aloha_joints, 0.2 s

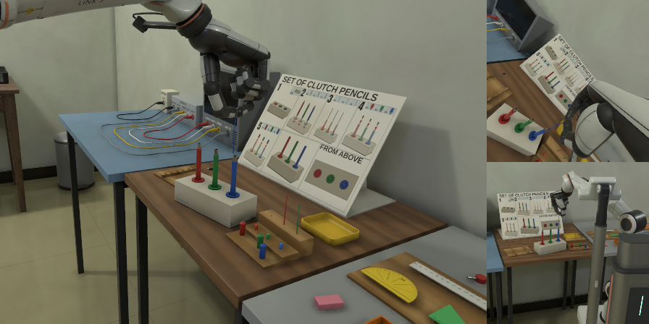R joints -39 -10 89 -42 72 -4, 513 275 218, 19 -14 -97, 91 40 12, 0, tips 25 56 154, 26 75 156, 10 63 94, -14 59 84, -31 58 76. Torso joints 162. Camera 249 -454 388, 34 89 -32, 94 -34 6
[-0.680, -0.169, 1.556, -0.737, 1.252, -0.076, 0.00, 0.025, 0.056, 0.154, 0.026, 0.075, 0.156, 0.010, 0.063, 0.094, -0.014, 0.059, 0.084, -0.031, 0.058, 0.076, 0.162]

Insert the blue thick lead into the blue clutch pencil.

[-0.675, -0.170, 1.562, -0.732, 1.244, -0.074, 0.00, 0.025, 0.058, 0.153, 0.027, 0.072, 0.155, 0.009, 0.063, 0.094, -0.015, 0.060, 0.083, -0.030, 0.057, 0.077, 0.162]
